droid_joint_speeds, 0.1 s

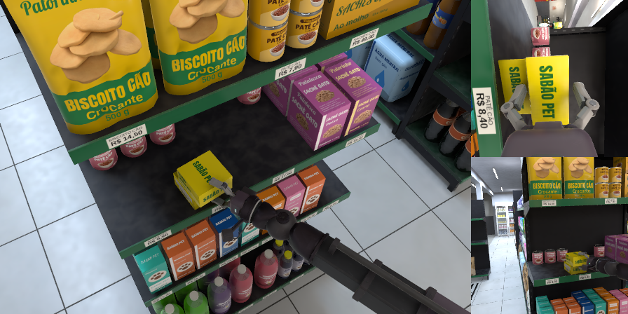R joints -68 96 96 90 -7 0, 350 812 1123, 25 97 0, 0 0 100, 70. Torso joints 623. Camera -189 616 2064, 56 14 -81, 26 -97 1

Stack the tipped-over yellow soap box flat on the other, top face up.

[0.00, 0.000, 0.000, -0.01, 0.00, 0.02, 0.00, 0.000]
